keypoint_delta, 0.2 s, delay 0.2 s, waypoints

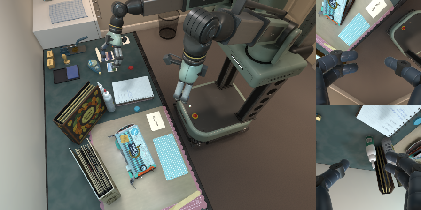R -232 694 703, -27 84 -47, 79 -8 -60, 63, tips 0 -43 146, 12 38 147, -12 38 147. L 97 507 380, 0 100 0, 45 0 89, 43, tips 0 36 135, 12 -24 131, -12 -24 131. Camera 875, 1 84 55, 100 -1 0

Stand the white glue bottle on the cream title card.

R476580486493459434505470472t500502500i500502500m500502500 L500500500505500477495500521t500488495i500504500m500504500
